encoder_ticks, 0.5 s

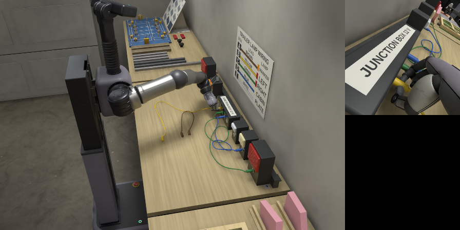R joints 100 -15 47 55 93 87 -14, 575 40 851, 38 -2 -93, -4 -100 0, 1, tips 13 29 89, 16 47 92, 5 38 52, -9 37 47. Torso joints 736. Base. Camera 112 -1310 1845, 12 80 -59, 98 -18 -4
3185,1876,2581,2673,3109,3043,1887,1,13,29,89,16,47,92,5,38,52,-9,37,47,736,0,0,2048

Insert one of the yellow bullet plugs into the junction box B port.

3186,1878,2581,2675,3109,3042,1887,13,13,19,90,14,58,91,5,37,56,-9,36,49,736,0,0,2048
